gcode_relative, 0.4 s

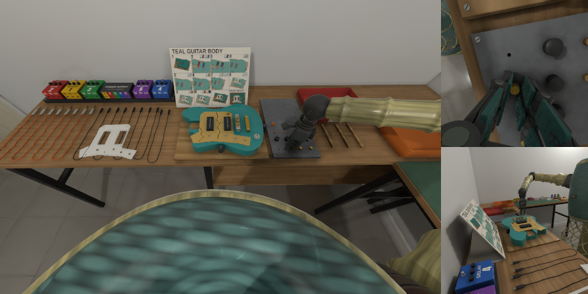R 580 -269 38, 0 0 -100, 95 -33 0, 17. Base. Head 7 55. Camera 122 8 635, 57 7 -82, 12 -99 0

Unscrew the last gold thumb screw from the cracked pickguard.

G91 G1 X10.1 Y19.7 Z70.9 A0.1 B-0.1 C-10.3 S16.9
